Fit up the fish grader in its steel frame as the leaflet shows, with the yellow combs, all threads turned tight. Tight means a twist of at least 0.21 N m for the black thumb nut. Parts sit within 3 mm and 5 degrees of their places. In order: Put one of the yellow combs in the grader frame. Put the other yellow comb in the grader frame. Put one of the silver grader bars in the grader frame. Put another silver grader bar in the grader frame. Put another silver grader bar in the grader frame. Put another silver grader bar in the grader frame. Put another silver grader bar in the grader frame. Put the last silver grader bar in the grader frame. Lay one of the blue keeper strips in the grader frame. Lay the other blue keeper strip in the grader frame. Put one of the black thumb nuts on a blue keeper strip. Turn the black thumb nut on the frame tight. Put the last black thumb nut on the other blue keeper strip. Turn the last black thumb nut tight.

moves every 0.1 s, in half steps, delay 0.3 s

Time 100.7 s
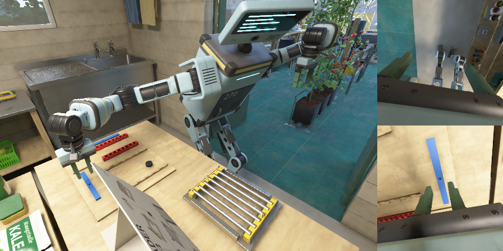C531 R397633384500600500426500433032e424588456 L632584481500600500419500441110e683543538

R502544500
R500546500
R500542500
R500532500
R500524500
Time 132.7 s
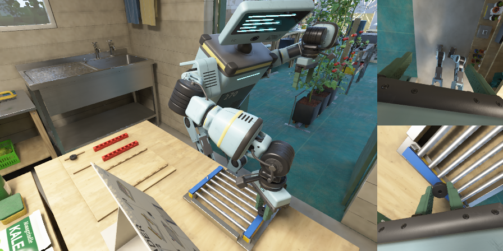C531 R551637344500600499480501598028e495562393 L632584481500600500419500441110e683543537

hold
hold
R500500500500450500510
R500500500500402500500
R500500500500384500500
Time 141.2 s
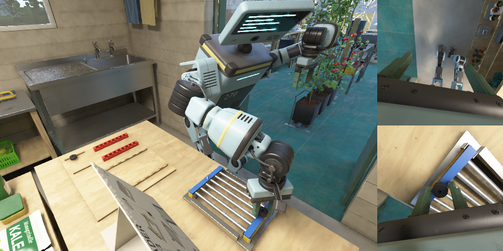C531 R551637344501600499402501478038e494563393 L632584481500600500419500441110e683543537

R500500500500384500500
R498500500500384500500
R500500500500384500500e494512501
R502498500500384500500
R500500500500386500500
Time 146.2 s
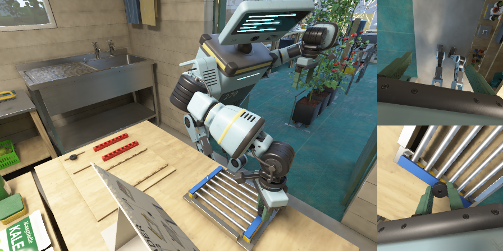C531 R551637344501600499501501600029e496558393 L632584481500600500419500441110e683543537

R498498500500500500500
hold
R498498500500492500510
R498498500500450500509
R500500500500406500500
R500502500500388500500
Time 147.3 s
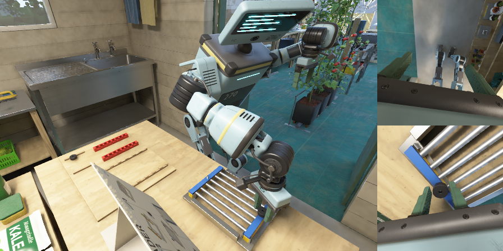C531 R551637344501600499454501589038e495559393 L632584481500600500419500441110e683543537

R500500500500384500500
R500500500500384500500
R500500500500384500500
R502500500500384500500
R500500500500384500500e496510498
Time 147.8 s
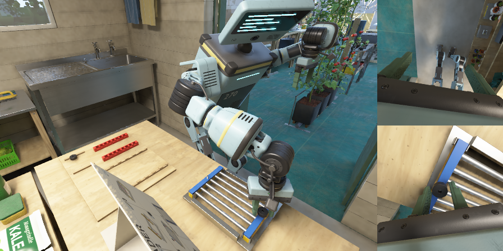C531 R551637344501600499400501500038e494562393 L632584481500600500419500441110e683543537

R500500500500384502500
R500500500500386502500
R502498500500384500500
R500500500500384500500
R500500500500384500500e494512501
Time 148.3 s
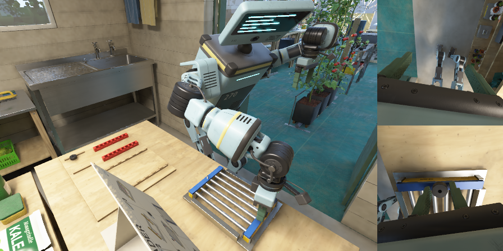C531 R551637344501600499454500411038e493564393 L632584481500600500419500441110e683543537

R500500500500386500500
R500502500500386500500
R500502500500384500500
R500500500500382500500
R500498500500384500500
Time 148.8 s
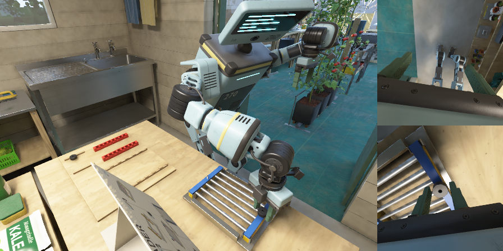C531 R551637344501600499557499418038e493566393 L632584481500600500419500441110e683543537

R500500498500386500500e498510500
R500500498498384500500
R498500500498392500500
R500498500500432500500
hold
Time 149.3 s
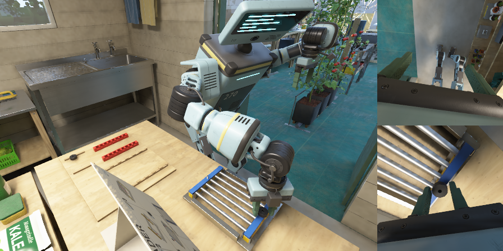C531 R551637344501600499599499513038e492567392 L632584481500600500419500441110e683543537

hold
hold
R500500502500548500486
R500500502500596500500
R500500500500614500500e500502500
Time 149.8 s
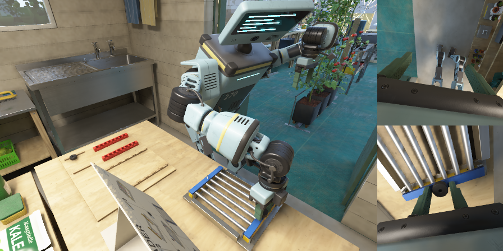C531 R551637344501600499580500560038e492568393 L632584481500600500419500441110e683543537

R500500500500616500500
R500500500500618500494
R500500500500616500500
R500500500500616500500
R500500500500610500500
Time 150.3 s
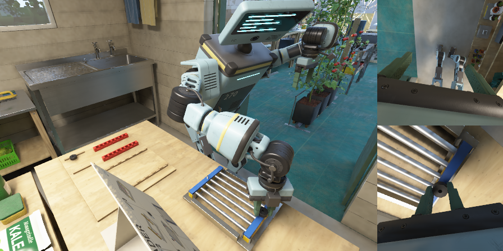C531 R551637344501600499599499486029e492567393 L632584481500600500419500441110e683543537

R500500500500582500500
R500500500500554500500
R500500500500542500500
R500500500500538500500
R500500500500538500500e496504502
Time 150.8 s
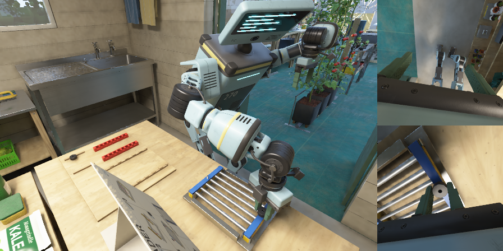C531 R551637344500600499543499410029e493565393 L632584481500600500419500441110e683543537

R500500500500544500500
R500500500500570500500
R500500500500598498500
R500500500498612498500
R500500500500616500500
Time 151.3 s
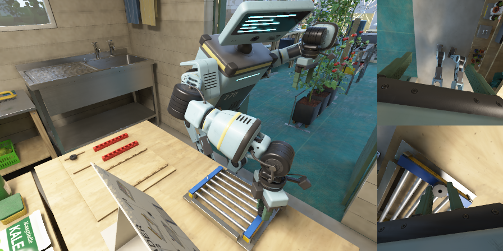C531 R551637344500600499504499400029e493565393 L632584481500600500419500441110e683543537

R500500500500616500500e502496498
R500500500500616500500
R500500500500614500500
R500500500500616500500
R498500500500618500500
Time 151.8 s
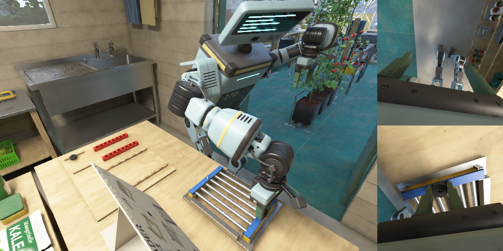C531 R551637344501600499412500453029e494563393 L632584481500600500419500441110e683543537

R498500500500616500500e500498500
R498500500500616500500
R498500500500616500500
R498500500500616500500
R498500500500616500500
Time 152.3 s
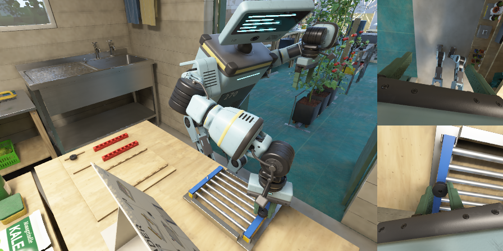C531 R551637344500600499412501547029e495561393 L632584481500600500419500441110e683543537

R498500500498616500500
R498500500498608500500
R498500500500568500500
R498500500500524500500
hold
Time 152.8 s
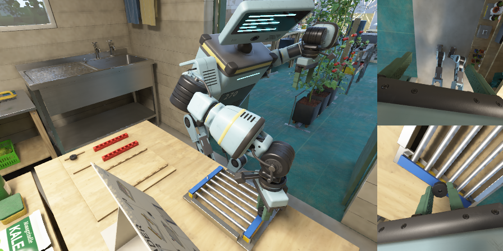C531 R551637344501600499511501599029e496558393 L632584481500600500419500441110e683543537

hold
R498498500500452500510
R498498500500404500500
R500500500500384500500
R500500500500382500500
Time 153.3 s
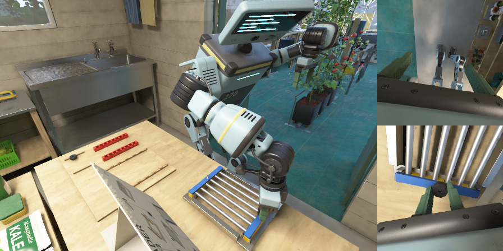C531 R551637344501600499531501595029e497557393 L632584481500600500419500441110e683543537

R500500500500384500500e492516497
R500500500500384500500
R500500500500384500500
R500500500500384500500
R502500500500384500500
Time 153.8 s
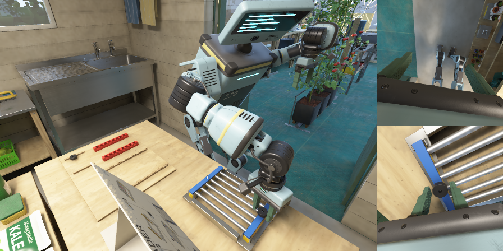C531 R551637344501600499436501577039e495560393 L632584481500600500419500441110e683543537

R500500500500384502500
R500500500500384502500
R500500500500384500500
R500500500500386500500e492512497
R500500500500384500500
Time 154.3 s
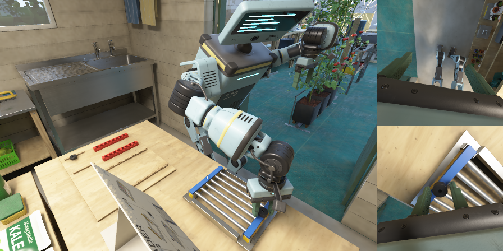C531 R551637344501600499402500479039e494562393 L632584481500600500419500441110e683543537

R500500500500382500500
R502498498500384500500
R500502500500386502500
R500500500500384500500
R500500500500386500500
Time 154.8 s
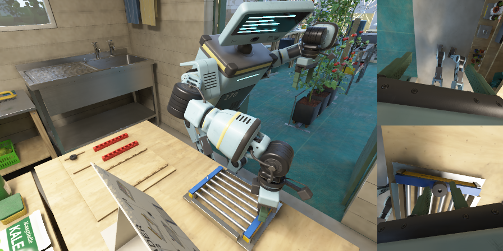C531 R551637344501600499485499401039e493565393 L632584481500600500419500441110e683543537

R500500500500384500500
R500500500500384500500e498510500
R500500500500384500500
R500502500500384500500
R500504500500384502500
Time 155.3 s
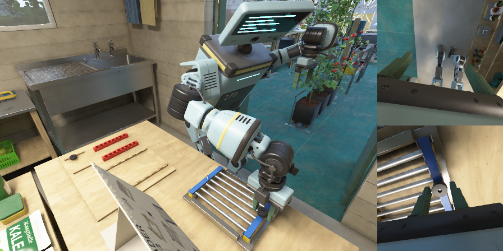C531 R551637344501600499573499432039e493565393 L632584481500600500419500441110e683543537

R500498500498384500500e494508499
R500498500500394500500
R498500500500434500500
R502498500500476500500
R500500500500496500500
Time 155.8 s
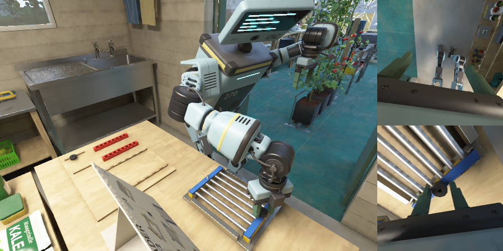C531 R551637344501600499594500534039e492567393 L632584481500600500419500441110e683543537

hold
R500500500500508500485
R500500500500548500500
R500500500500592500500
R500500500500614500500
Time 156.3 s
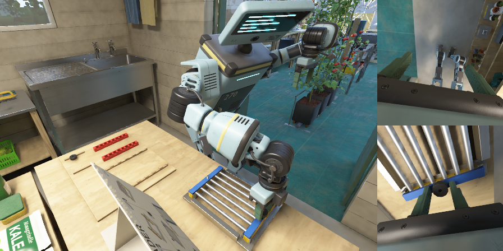C531 R551637344501600499580500560039e492568392 L632584481500600500419500441110e683543537

R500500500500610500500e498500502
R500500500500584500493
R500500500500554500504
R500500500500542500500
R500500500500538500500
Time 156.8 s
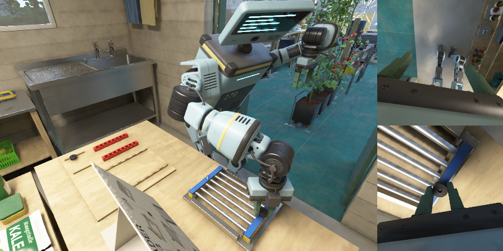C531 R551637344500600499598499480029e492567393 L632584481500600500419500441110e683543537

R500500500500538500500
R500500500498544500500
R500500500498570500500
R500500500500598498500
R500500500500612498500e502500498
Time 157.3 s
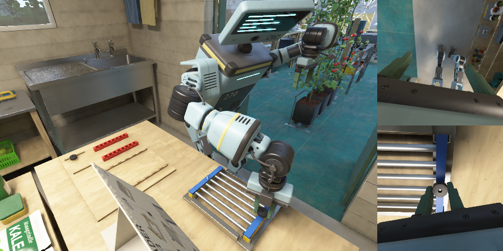C531 R551637344500600499584499446029e493566393 L632584481500600500419500441110e683543537

R500500500500616500500
R500500500500616500500
R500500500500610500500
R500500500500584500500
R500500500500556500500
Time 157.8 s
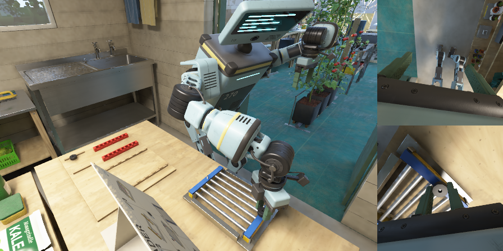C531 R551637344501600499512499401029e493565393 L632584481500600500419500441110e683543537

R500500500500540500500
R500500500500538500500
R500500500498538500500
R500500500498544500500e496502498
R500500500500570500500
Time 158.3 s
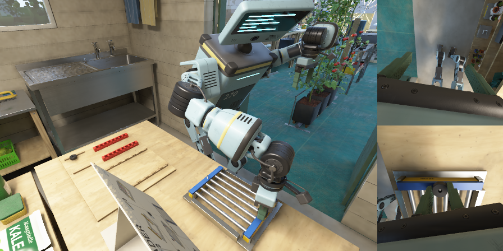C531 R551637344501600499444500417029e494563393 L632584481500600500419500441110e683543537

R500500500500594500500
R500500500500496500500 L500500500
hold
hold
hold
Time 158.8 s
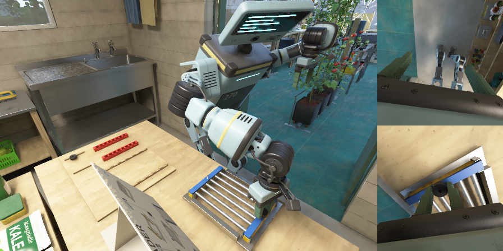C531 R551637344501600499408500461029e494563393 L632584481500600500419500441110e683543537

hold
R500500500500508500490
R500500500500520500500
R500500500500534500500
R500500500500544500500
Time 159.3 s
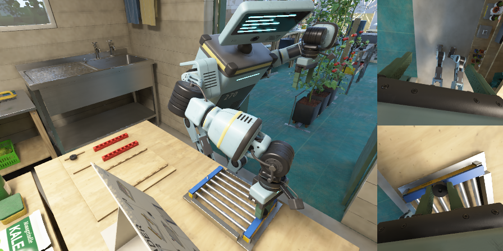C531 R551637344501600499418500443028e494563393 L632584481500600500419500441110e683543537

R500500500500542500500
R500500500500532500500
R500500500500518500500
R500500500500508500500
hold
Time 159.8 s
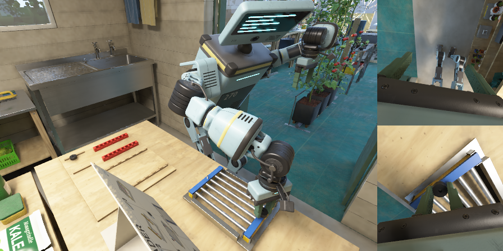C531 R551637344501600499404500472028e494562393 L632584481500600500419500441110e683543537

hold
R500500500500502500512
hold
hold
hold
R500490500
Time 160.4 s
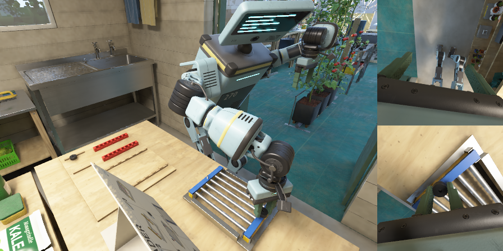C531 R551637344501600499403500477037e494562393 L632584481500600500419500441110e683543537

R500472500
R492454503
R479444510500496500500
R454454520500494500504e443488512
R424478533500490500500
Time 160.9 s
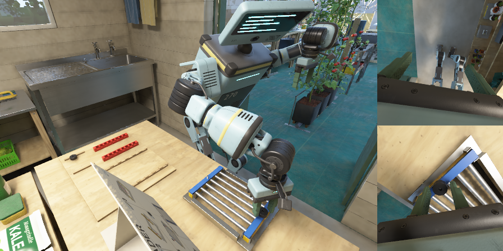C531 R551633344501600499403500477040e493559393 L632584481500600500419500441110e683543537

R402496541502486500500
R393500546502480500500
R391500548502478500500
R389500547500478500500
R389500547500476500500
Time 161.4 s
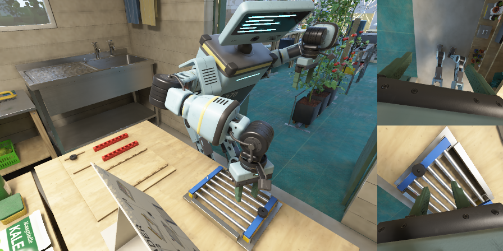C531 R535625351501600499405500470044e475558398 L632584481500600500419500441110e683543537

R389500547502476500500
R391500546502478500500
R389498545502478502500
R387498545502476502500e442574583
R387500545500476502500e451564586
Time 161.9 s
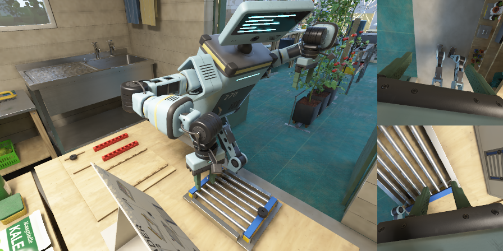C531 R505625364501600499413501450044e446570415 L632584481500600500419500441110e683543537

R387500545500478502500e462558585
R387498545502478502500e465542587
R387500545502476500500e465504587
R385500547502476502500e465476589
R385498547500478502500e471474590
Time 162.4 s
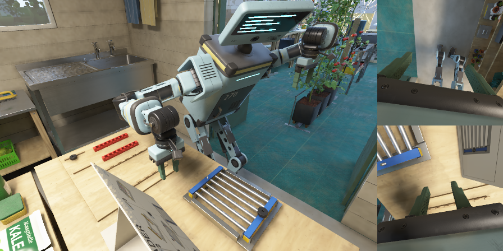C531 R474625376501600499426500433044e431589439 L632584481500600500419500441110e683543537

R387496545500478502500e482492579
R385498545500476502500e489500571
R387500545502476500500
R389500545502478500500
R387500545500476502500
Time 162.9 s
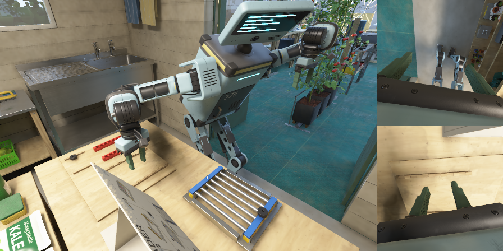C531 R443625389501600499442500418044e423588462 L632584481500600500419500441110e683543537

R387500545500476502500
R387498547500476502500
R389502545500476502500
R389504545500478502500
R391506544502478500500
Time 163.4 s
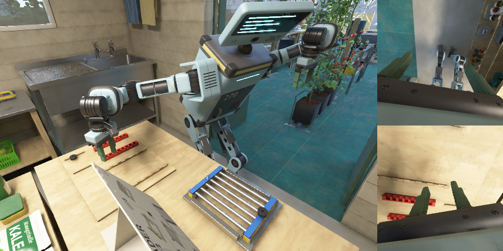C531 R409625404501600500464500407044e422588479 L632584481500600500419500441110e683544537

R398508540500478500500
R406512537500482502500
R416514532500486502500
R427512527500490502500
R440512522500492502500
